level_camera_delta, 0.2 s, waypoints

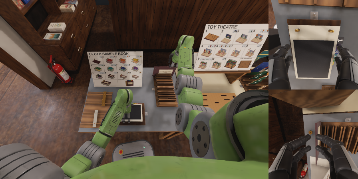R 304 678 631, 0 97 26, 1 26 -97, 12, tips 19 -14 146, 18 14 146, -18 14 146, -18 -14 146. L -56 793 269, -2 100 0, 0 0 100, 126, tips 19 75 146, 18 -72 147, -18 -72 146, -18 74 146. Base. Head -10 60. Camera 1651, 0 87 50, 100 0 0

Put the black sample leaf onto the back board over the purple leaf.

Rt500501500m500500500r500500500 L500484500t500506497i500492497m500492497r500507497 B500500500
